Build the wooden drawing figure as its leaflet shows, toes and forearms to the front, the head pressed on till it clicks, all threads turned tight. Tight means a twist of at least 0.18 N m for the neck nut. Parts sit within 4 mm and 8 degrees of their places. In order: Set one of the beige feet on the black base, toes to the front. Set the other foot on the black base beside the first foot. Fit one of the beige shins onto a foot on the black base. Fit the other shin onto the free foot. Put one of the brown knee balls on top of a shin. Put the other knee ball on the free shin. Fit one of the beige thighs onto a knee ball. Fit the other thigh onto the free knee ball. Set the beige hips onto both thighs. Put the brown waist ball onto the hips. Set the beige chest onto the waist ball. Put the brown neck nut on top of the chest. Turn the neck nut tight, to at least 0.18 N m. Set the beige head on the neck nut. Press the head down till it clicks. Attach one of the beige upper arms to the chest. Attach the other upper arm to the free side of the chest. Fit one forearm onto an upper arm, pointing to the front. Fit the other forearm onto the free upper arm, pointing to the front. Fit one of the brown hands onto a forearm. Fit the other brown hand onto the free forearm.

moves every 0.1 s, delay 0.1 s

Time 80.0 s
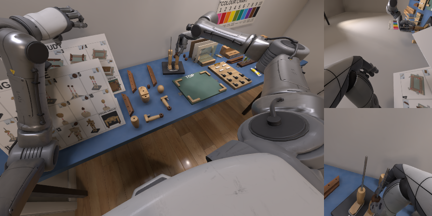C552 R526596437467594489469500595010t515531634i517567636m507548572r489545564e602554345 L413546377471553580427542446104t509510633i525388635m507388635r489387631e398600278 E473552

Li493500500m499554474r499555485
Li493500500m500554451r500562458
Lr501543444
Lr502515458
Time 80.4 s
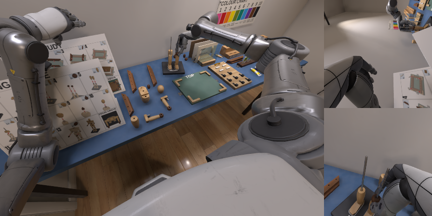C552 R526596437467594489469500595010t515531634i517567636m507548572r489545564e602554345 L413546377471553580428542446074t509510633i517388634m506451591r488455591e398600278 E473552

Lm501502492
Lm501501494r501500494
Lr500500498
hold
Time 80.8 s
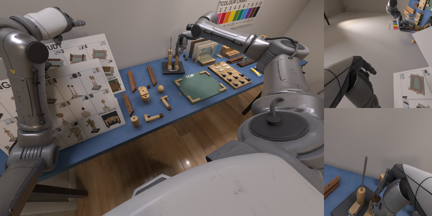C552 R526596437467594489469500595010t515531634i517567636m507548572r489545564e602554345 L413546377471553580427542446074t509510633i517388634m507453581r490457572e398600278 E473552

Rt500504499i500496499 L498498498500499499500t501496501i500507502
R500498498t500501500i500499500 L489495497499497497500t501493501i500510502
R500497498t500499500i500501500 L478490495498495493500t502491501i500512501
R500496499 L465484493496492490500t502490500i500511500
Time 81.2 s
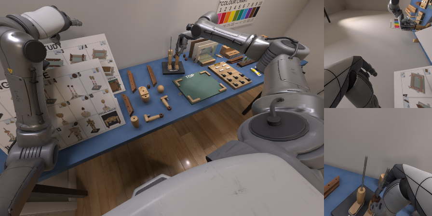C552 R526596437467594489469500595011t515531634i517568636m507548572r489545564e602553344 L409544377471555578432545443061t510503634i517398636m507453581r489457571e397599278 E473552

R501493499t500499500i500501500 L457481492495489488500t502491500i500509500e491483507
R504486500t500499500 L452479491495488486500t502491500i500509500e491480508
R507479501t500497500i500503500 L452479491495488486500t502491500i500510500
R508474501501499500500t499495500i499507500m500500502r500499502 L453478491495488486500t502490500i500510500
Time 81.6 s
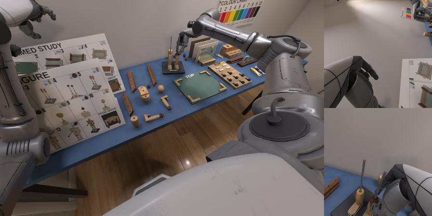C552 R528591438467594489469500595013t515529634i517569636m507548572r489545564e602551344 L390537373471566569450551430043t512491634i517411636m507453580r489457571e392590280 E473552

R507475500t499497500m500498504r500499504 L455480491495488487500t502490500i500509500
R505483500m500498504r500499505 L463484493496490490500t502491500i500504500
Rm500499504r500499504 L473487495497493493500t500501500i500503499
Rr500500503 L486493497498496496500t500497499i500508498m500500498r500500499
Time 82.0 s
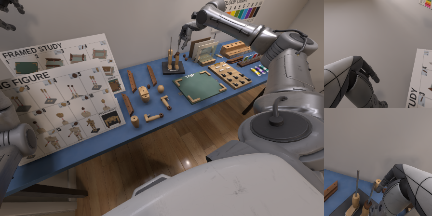C552 R530584438467594490468499595019t514526634i516575636m507546577r489544569e603549344 L375531371473575561469553421029t513481634i517419636m507453580r489457571e388582282 E473552

Rm500500502r500500502 L495497497t500501500i500501500m499500500r500499500
Rm500501502 Lt501497500r500500501
Lt500497500i500501500r500500501
Lt500491499i500508499m500500498r500500498
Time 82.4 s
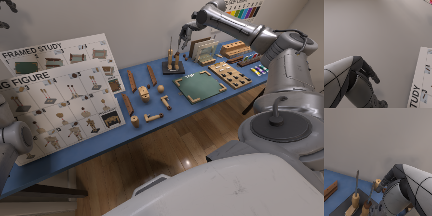C552 R530584438467594490468499595019t514526634i516576636m507547579r489544571e603549344 L374530370473576560470553420027t514480634i517421635m506453580r489457572e387581282 E473552

Lt500499500i499499500m501500500r500500499
Rm499500501 L499499499
Lr500500501
Lt500501500
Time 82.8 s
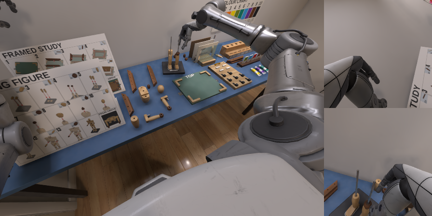C552 R530585438467594490468499595019t514526634i516576636m506547580r489544571e603549344 L374530371473575560470553420026t514479634i516420635m507453580r489456571e387581282 E473552

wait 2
B500499500
B499495500
B498488500
L501499499 B498481500
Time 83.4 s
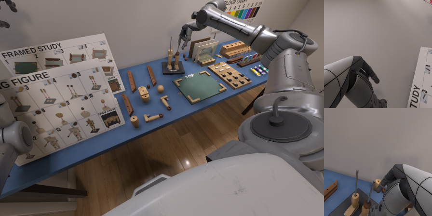C552 R530584438467594490468499595019t514526634i516576636m506547580r489544571e604549344 L374530371473575560470553420026t514479634i516420635m507453580r489456571e388581282 E473552

Lm499500500 B497475500
B496469500
B495463501
B495458501
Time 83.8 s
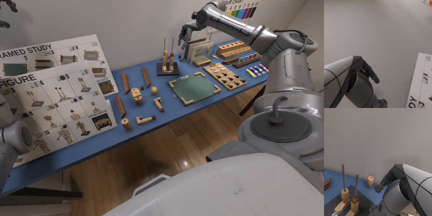C552 R530584438467594490468499595019t514526634i516576636m506547580r489544571e603549344 L374530371473575560470553420026t514478634i516420635m506453580r489456571e388581282 E473552

B494453501
B493448500
B492443500
B492439500
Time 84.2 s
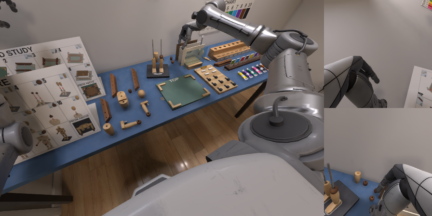C552 R530584438467594490468499595019t514526634i516576636m506547580r489544571e603549344 L374530371473575560470553420026t514478634i516420635m506453580r489456571e388581282 E473552

B491435501
B491431501
B490429500
B490427500
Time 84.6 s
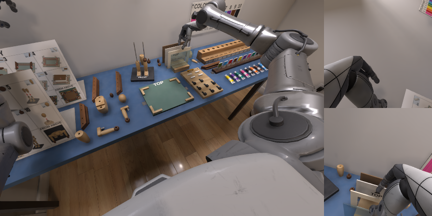C552 R530584438467594490468499595019t514526634i516576636m506547580r489544571e599549343 L374530371473575560470553420026t514478634i516420635m506453580r489456571e384581281 E473552

B490426500
B490424501
B490423501
B490423501
